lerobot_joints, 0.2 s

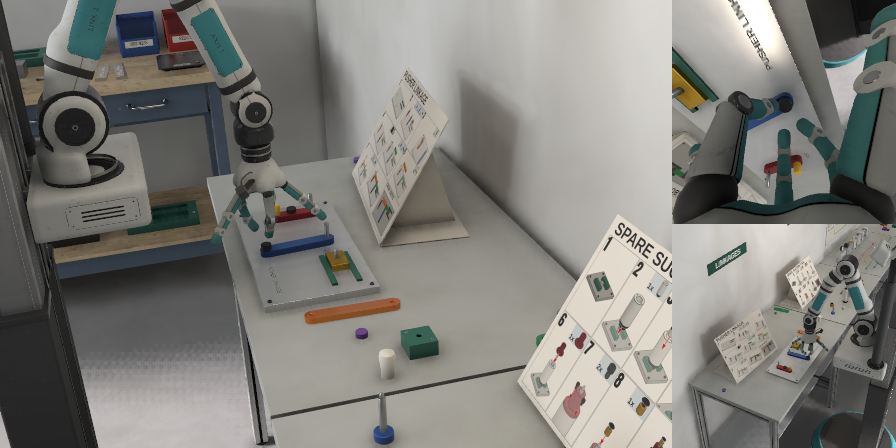R joints -4 17 142 1 21 -94, 383 25 80, 0 0 -100, -12 99 0, 33, tips 0 -24 146, 112 -36 130, 15 20 147, -14 20 146, -112 -37 130. Torso joints 749. Base. Camera 156 -1525 803, 21 88 -42, 96 -26 -7
{"j1.pos": -4.1, "j2.pos": 16.6, "j3.pos": 141.8, "j4.pos": 0.7, "j5.pos": 21.5, "j6.pos": -93.5, "grip.pos": 21, "thumb_x.pos": 0.0, "thumb_y.pos": -24.2, "thumb_z.pos": 146.3, "index_x.pos": 112.4, "index_y.pos": -36.3, "index_z.pos": 129.7, "middle_x.pos": 14.7, "middle_y.pos": 19.7, "middle_z.pos": 146.6, "ring_x.pos": -14.2, "ring_y.pos": 19.9, "ring_z.pos": 146.5, "little_x.pos": -112.3, "little_y.pos": -36.6, "little_z.pos": 129.7, "t1.pos": 749.0, "forward.pos": 0.0, "left.pos": 0.0, "turn_left.pos": 0.0}

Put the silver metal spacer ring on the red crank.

{"j1.pos": -3.7, "j2.pos": 16.7, "j3.pos": 141.8, "j4.pos": 0.7, "j5.pos": 21.5, "j6.pos": -93.9, "grip.pos": 21, "thumb_x.pos": 0.0, "thumb_y.pos": -24.3, "thumb_z.pos": 146.2, "index_x.pos": 112.4, "index_y.pos": -36.3, "index_z.pos": 129.8, "middle_x.pos": 15.3, "middle_y.pos": 20.0, "middle_z.pos": 145.8, "ring_x.pos": -13.7, "ring_y.pos": 19.5, "ring_z.pos": 146.5, "little_x.pos": -112.5, "little_y.pos": -36.5, "little_z.pos": 129.4, "t1.pos": 749.0, "forward.pos": 16.7, "left.pos": -16.6, "turn_left.pos": 0.0}
